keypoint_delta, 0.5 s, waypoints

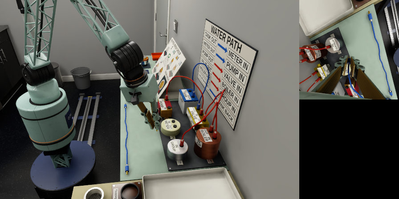R 20 583 695, 29 95 9, -90 24 37, 13. Camera 701, 0 55 84, 100 0 0

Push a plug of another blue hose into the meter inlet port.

R533494569532479517569471524
